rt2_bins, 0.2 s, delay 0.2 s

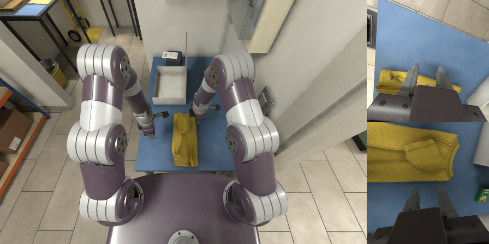R 485 -69 108, 20 5 -98, 95 24 21, 39. L 389 160 118, 5 -1 -100, 99 16 5, 39. Base. Head 0 58. Camera 12 0 829, 53 0 -85, 0 -100 0

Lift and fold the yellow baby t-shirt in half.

0 131 128 125 129 130 126 150 135 127 128 128 130 99 148 128 128 128 128 128
